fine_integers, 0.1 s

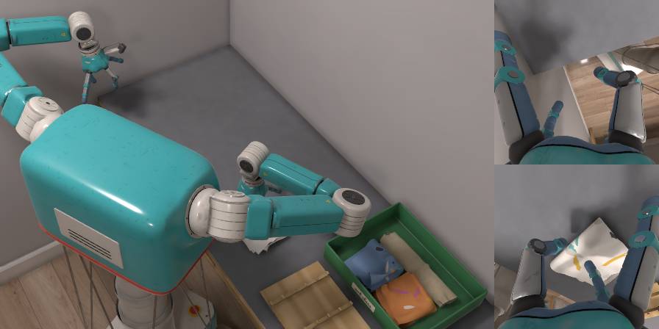R 301 -195 44, -1 -1 -100, -43 -90 2, 41, tips 0 -27 123, 96 0 108, 0 27 123, -96 0 108. L 387 389 182, 8 -13 -99, 4 -99 13, 69, tips 0 41 123, 97 0 108, 0 -42 123, -96 0 109. Base. Camera -641 -709 1484, 57 32 -76, 51 -86 2
30145,-19550,4387,30527,-6844,-166,4094,0,-2727,12339,9634,0,10828,0,2707,12329,-9625,0,10827,38651,38860,18183,30100,714,1119,6948,0,4135,12324,9651,0,10818,0,-4153,12308,-9616,0,10858,0,0,0

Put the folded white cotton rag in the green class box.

30037,-19856,3390,30468,-6824,-235,4144,0,-2738,12338,9573,0,10869,0,2713,12373,-9585,0,10868,38628,38848,18201,30102,715,1118,6994,0,4158,12326,9658,0,10810,0,-4212,12311,-9677,0,10831,0,-2,4
